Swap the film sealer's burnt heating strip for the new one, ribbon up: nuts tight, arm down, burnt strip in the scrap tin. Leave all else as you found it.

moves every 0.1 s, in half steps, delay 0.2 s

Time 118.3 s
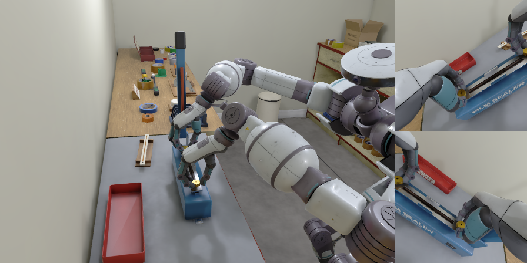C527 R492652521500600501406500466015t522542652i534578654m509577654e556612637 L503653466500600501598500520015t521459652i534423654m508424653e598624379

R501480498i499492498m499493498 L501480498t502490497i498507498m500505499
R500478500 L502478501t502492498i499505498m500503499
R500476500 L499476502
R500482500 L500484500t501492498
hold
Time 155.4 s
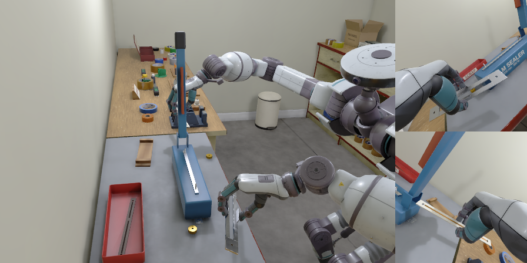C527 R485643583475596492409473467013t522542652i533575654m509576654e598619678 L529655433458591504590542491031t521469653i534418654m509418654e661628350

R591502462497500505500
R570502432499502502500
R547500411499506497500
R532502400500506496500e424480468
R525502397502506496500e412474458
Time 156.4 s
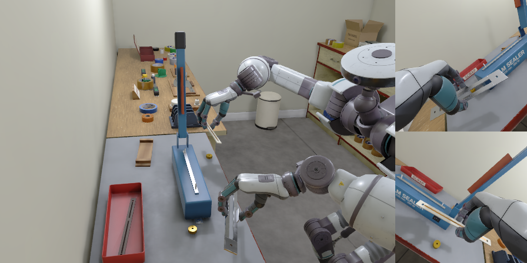C527 R515643548472596492408471473013t522542653i534576654m510576654e590616672 L529655433458591504590542491031t521469653i535418654m508418654e661627350

R512500397503506490500e406472404
R507502397504506491500e411470398
R498502397503504490500e420472393
R478504403503504490500e431478398
R453502413501504489500e442486404
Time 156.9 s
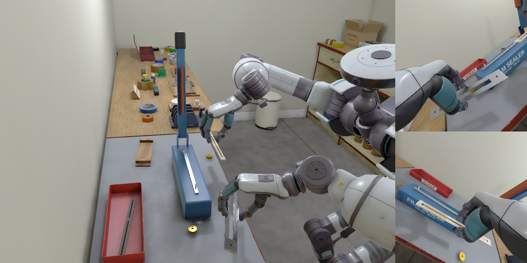C527 R518643523479598495405479478013t522542653i534576654m510576654e564608647 L529655433458591504590542491031t521469653i535418654m508418654e661628350

R432504430502502487500e454498420
R417502443499500488500e465504434
R408502452499500488500e469504439
R411506460500500491500e474504443
R439522475500500496500e483512465
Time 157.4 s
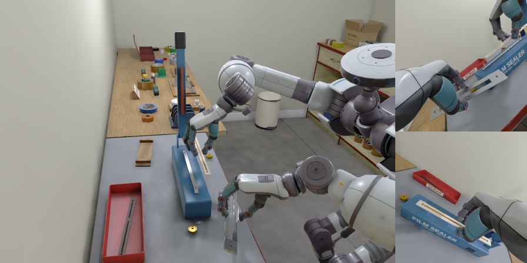C527 R503645499492600497402492480013t522542653i534576654m510576654e550605623 L529655433458591504590542491031t521469653i535418654m508418654e661627350

R472536493e494522495
R492528503e499518506
Re501508507
hold
hold
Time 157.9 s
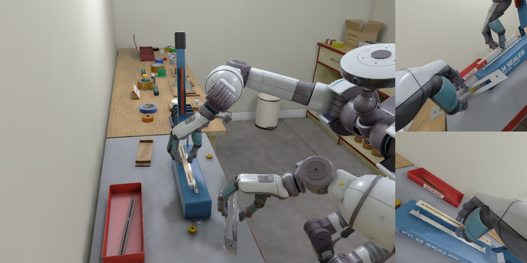C527 R492650495496600498402495480013t522542653i534576654m510576654e546608615 L529655433458591504590542491031t521469653i535418654m508418654e661627350

R514500502502500496500
R527504508502502492500
R522506506
R508508502501500498500
R500510500
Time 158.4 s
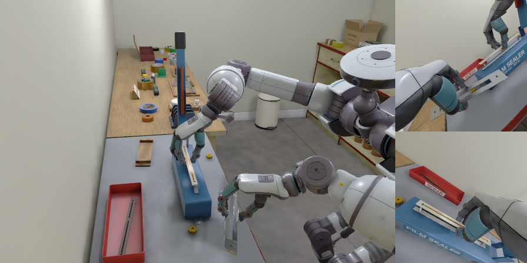C527 R496651496498600498402498481013t522542653i534576654m510576654e546608616 L529655433458591504590542491031t521469653i535418654m508418654e661628350

R498510499501500498500
R500508500
R500506500
hold
hold
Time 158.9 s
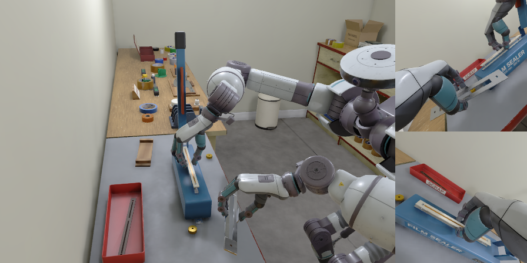C527 R496653496499600499402499481013t522542653i534576654m510576654e546610616 L529655433458591504590542491031t521469653i535418654m508418654e661628350

hold
R500506500e502494501
R500512500
R500514500
R499516502t500507498i500497499m499496498
R499510502t500502500i500499500m500499500
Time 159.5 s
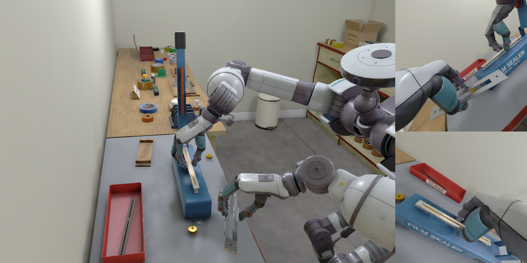C527 R496654496499600499402499481013t522542653i534576654m510576654e546609616 L529655433458591504590542491031t521469653i535418654m508418654e661627350

R500506500t500499500i500501500m500501500
hold
R500504500t500499500i500501500m500501500
Rt500499500i500501500m500501500
R500502500t500497500i500503500m500503500
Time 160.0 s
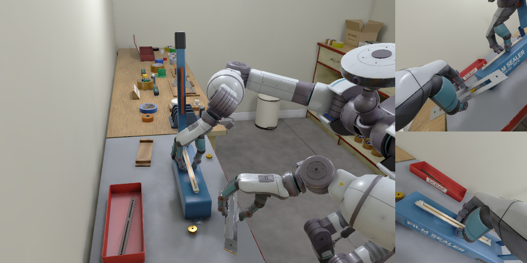C527 R496657496499600499402499481016t522540653i534577655m509577654e546611616 L529655433458591504590542491031t521469653i535418654m508418654e661627350

R500496500t500492500i500506500m500506500 Lt503482496i498508498m500509496
R500484500t500490500i500505500m500505500
R500466500t500494500
R506454496t500499500
R534454476499500506500t500498500i500503500m500503500e500468487
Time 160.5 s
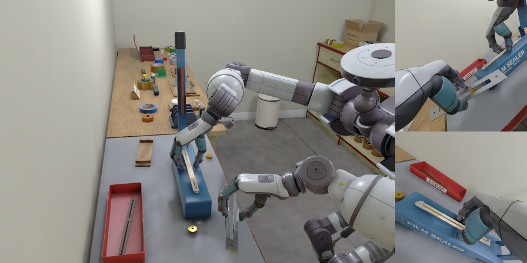C527 R496656496499600499402499481028t521533653i534582654m509583654e546610616 L529655433458591504590542491031t522469653i534418654m509418654e661627350

R562460454498500513500
R577472441501502516500
R580484439500506518500
R581498437499508517500e484478435
R579504445498508519500e487476434
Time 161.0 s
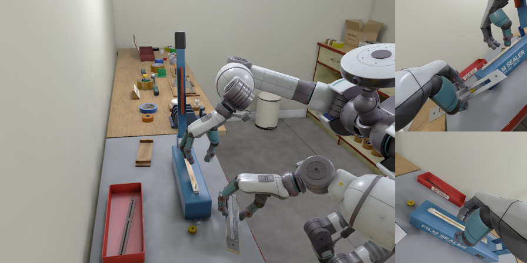C527 R507645488492600498402491482035t521530653i534586654m509586654e545603610 L529655433458591504590542491031t522469653i534418654m509418654e661627350

R568508484498504519500e496486471 Lt500482496m500507498
R551512529498498519500e506502525 L501498507
R519510571496492513500e521512581 L497488539501492498500
R495512593497488507500e533522616 L493482574500484496500
R481510604498488504500e544528630 L489478592498482495500
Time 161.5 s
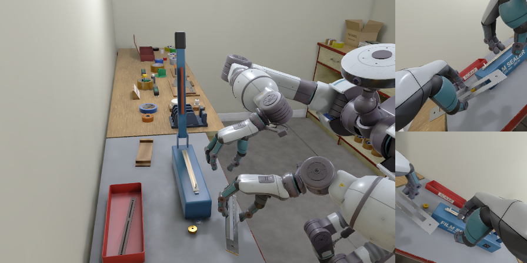C527 R525646481473596496405473486036t521530653i534586654m509586654e543600602 L529655433458591504590542492031t521469653i534418654m509418654e661628350

R480510603498488504500e555528630 L488478594498484495500
R481512600498486504500e565532629 L488484590500486496500
R484510599499486506500e573532626 L486486589500488496500
R484510599497488505500e582532621 L484486590500490496500
R483510601498488504500e589536616 L483490592500490496500
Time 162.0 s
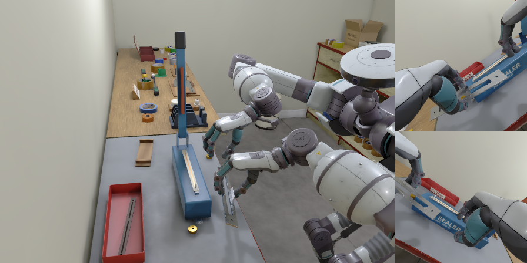C527 R521649506468594491409467476036t521530653i534586654m509586654e556607635 L527650454462592499592538505031t521469653i534418654m509418654e633626358

R481510600498486504500e599532609 L481492591499490497500
R481510600497488505500e603534600 L482490589499492497500
R483508601497488507500e608532589 L480488588500492496500
R483510601497488505500e612532585 L477492585501492494500
R481508600497488505500e611526573 L457490568502494487500
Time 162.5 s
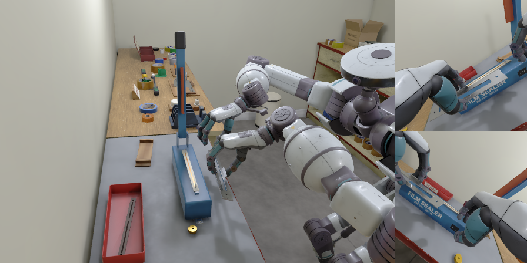C527 R516651533465593486414462466036t521530653i534586654m509586654e580615664 L522647478464593496592536513031t521469653i534418654m509418654e604622374

R484510594497488505500 L436498547502496477500
R490508557 L416502522505498471500
R495502520 L407504504506498469500
L404504492508500469500
R497500496500500500500 L411504491508500470500e468496544
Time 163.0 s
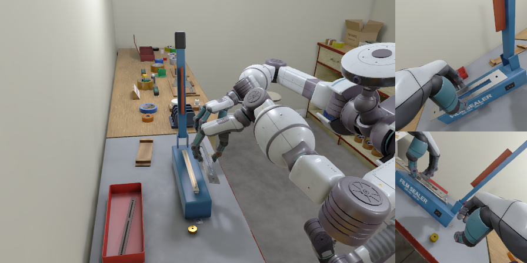C527 R512653555462591481420458458036t521530653i534586654m509586654e605622681 L511646493478597496596523518031t521469653i534418654m509418654e585618393

L444502496504500482500t502482496m499509497e480496528
R502498501 Le493498510
hold
hold
hold
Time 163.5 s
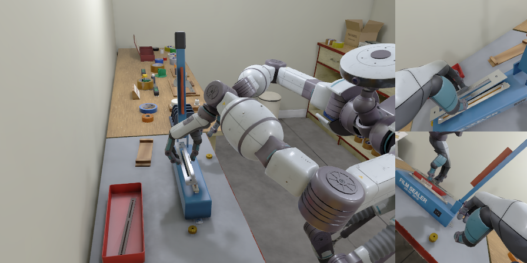C527 R511654556463591480420458458036t521530653i534586654m509586654e605623681 L492648493502600500598498520031t521469653i534418654m509418654e578618402

hold
R497502501 L499500502
R499502502 L499500502
hold
hold
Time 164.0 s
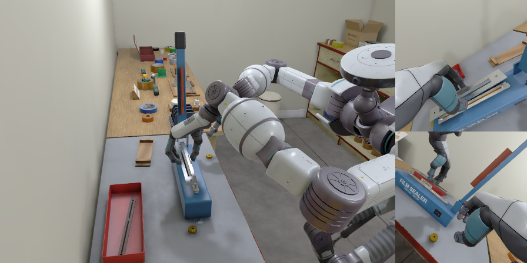C527 R511653556462591480420458458036t521530653i534586654m509586654e605622681 L492648493501600500598499520031t521469653i534418654m509418654e579618401

hold
L516502503500502500500
L531506506501504498500
L524510505
L508512502
L500512500
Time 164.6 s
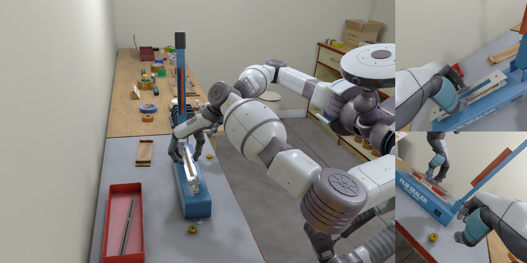C527 R511654556462591480420458458036t521530653i534586654m509586654e605623681 L494648493501600500598499519031t521469653i534418654m509418654e579619400

L498510499
L500508500e500498500
L500506500e500498500
R500500500 L500504500e500500500
Le499500502
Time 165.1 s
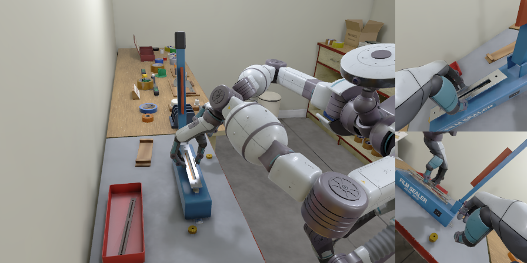C527 R511654556462591480420458458036t521530653i534586654m509586654e605623681 L496652494502600501598498518031t521469653i534418654m509418654e580621400

hold
hold
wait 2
L501498498
L503496499
hold
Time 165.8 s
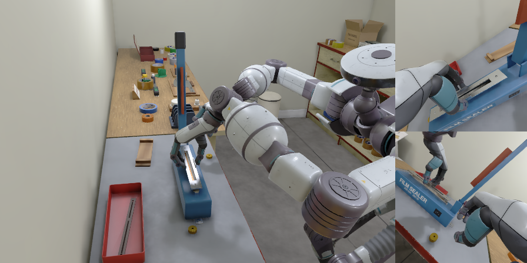C527 R511654556462591480420458458036t521530653i534586654m509586654e605623681 L496652494502600501598498518031t521469653i534418654m509418654e580621400

hold
hold
L500506500
L500512500
L500512500
L500510500t501487497i499506498m500507497
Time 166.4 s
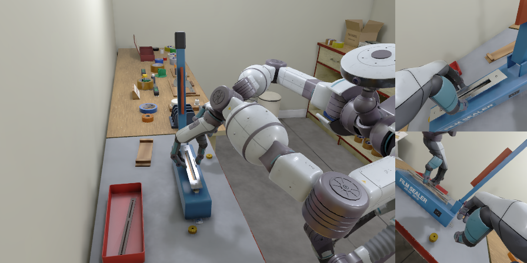C527 R511654556462591480420458458036t521530653i534586654m509586654e605623681 L496652494502600501598498518031t521469653i534418654m509418654e580621400

L500508500t500496499i500502499m500502499
Lt500501500i500499500m500499500
L500502500
Li500499500m500499500
Lt500501500i500499500m500499500
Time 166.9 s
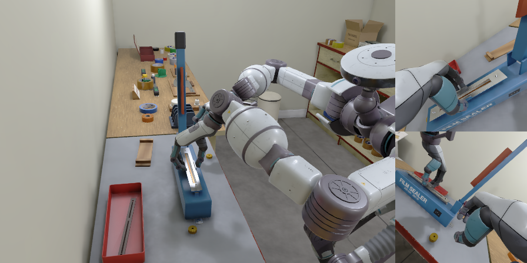C527 R511654556462591480420458458036t521530653i534586654m509586654e605623681 L496655494502600501598498518033t521470653i534417654m509417654e580622399

R501500498501500498500 L500498500t500503500i500497500m500497500
R504504491503506490500 L500490500t500506500i500493500m500493500
R508506484506510483500 L500480500t500504500
R510506478508512479500e450476474 L500466500
R510506478508514479500 L502458492t500495500i500502500m500502500
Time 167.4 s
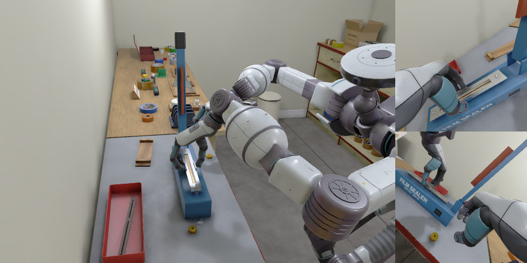C527 R512654555465592482418460459036t521530653i534586654m509586654e604622681 L497654494502600501598498518041t521474653i534413654m509413654e580622399

R510506478508514479500 L504464460499502502500t501496500i500501500m500501500e523480471
R510510478508514479500 L508480422498506504500t501491499i500503500m500503499e546492440
R509508476508514479500 L510492401501512503500t500498500m500502500e560506425
R509508476509514477500 L509500398502518501500t500497500i500501500e565514425
R508510479509514477500 L510502401500522500500t500492498i499504499m500504499
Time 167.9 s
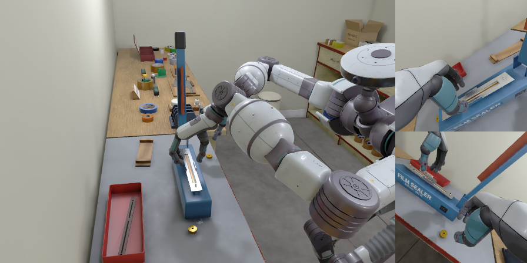C527 R515656551481598491408479468036t521530653i534586654m509586654e591616673 L497646486501600500599500516039t522471653i534411654m509411654e584618394

R509516482508512479500 L511500403500522500500t500501500i500499500m500500501
R506536487507510486500 L511498403500522500500i500501500m500500501
R503552493504506491500 L509500402500522500500e570514442
R502540496 L508506404502522501500e566514450
L508516409502520501500e564518455
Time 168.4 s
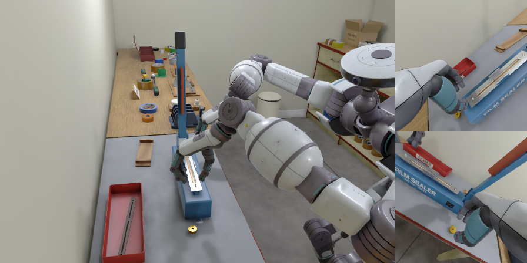C527 R518660546498600498403497478036t521530653i534586654m509586654e579613664 L500646462500600500600500499033t522467653i533413654m509413655e602623376

L509546431500516500500e551524467
L507574457500510500500
L502592481
L500592496
L500558500
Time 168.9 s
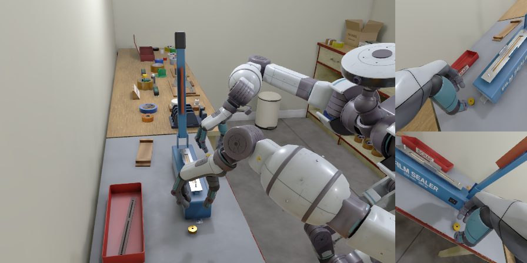C527 R518666545500600500402500479036t521530653i534586654m509586654e578614663 L503655439500600500598500480036t522470653i533414654m509413655e617628365

L502520501
hold
hold
hold
hold
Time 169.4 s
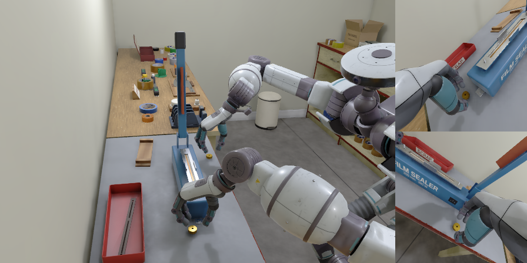C527 R518666545500600500402500479036t521530653i534586654m509586654e578614663 L503668438500600500598500480036t522470653i533414654m509413655e620634364

R494520499 L491518500
R487536498 L486532502e491506505
R489540499e493510492 L488536503
R496528500t500502500i500499500m500498500 L494526499t500499500m500503499
R500514500t500506500i500495500m500495500 L500516500t500495500i500504500m500506499
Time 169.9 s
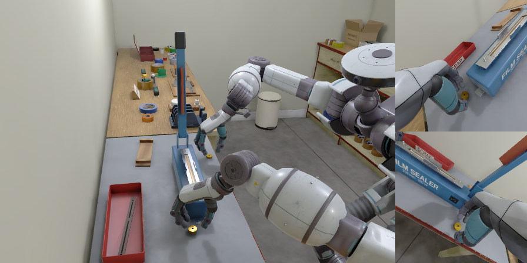C527 R518669545500600500402500479036t521530653i534586654m509586654e578616663 L502670438500600500598500480036t522470653i533414654m509413655e619635365

R503508499t500509500i500492500m500492500 L503506499t500492500i500507500m500509499
Rt500510500i500490500m500495500 Lt500490500i500510500m500505500
Rt500503500i500495500m500495500 Lt500497500i500504500m500504500
Rt500503500i500496500m500495500 Lt500497500i500504500m500504500
Rt500504499i499498499m499498499 Li500501500m500501500
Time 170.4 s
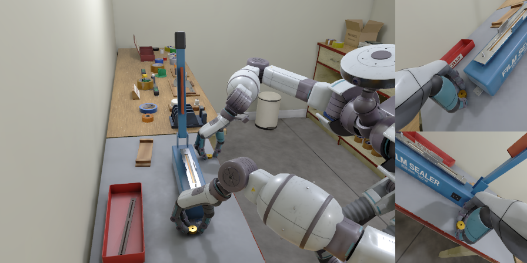C527 R517674545500600500402500479023t521536653i534580655m509580654e577617663 L501675439500600500598500480023t522464653i533419654m509421654e619637365

R500496500t501511497i499495498m499497498 L500496500t500494498i500502499m500501499
R500490500t501513496i499494498m499496498 L500490500t501491497i499503499m500502498
R500480500t501509497i499496499m500497499 L500480500t501491497i499504499m500503498
R500476500t501509498i499494499m500495499 L500476500m500504499
R500482500m500495498 L500482500t499500500i500501500m500501500
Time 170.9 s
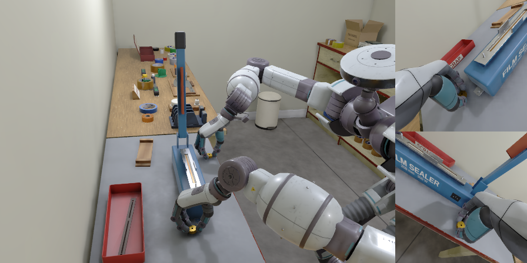C527 R517674545500600500402500479015t521540653i534576654m509577654e577617663 L501675439500600500598500480015t522459653i534423654m509423654e619637365

Ri499494498 Lt499500501m500500501
Lt499508503i501498501m500498502
Lt500505502m500498501
Lt500496499i500502499m500503499
Lt500500501i500499500m500500501
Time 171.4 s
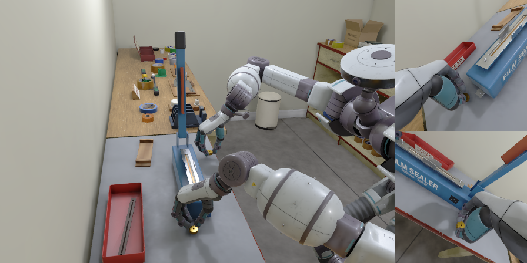C527 R517670545500600500402500479015t521540653i534575654m509576654e577616663 L501671439500600500598500480008t522455652i533426654m509425654e618635365

Lt500495499i500502500m500502500
Lt500504501i500499501m500499501
hold
hold
hold
hold
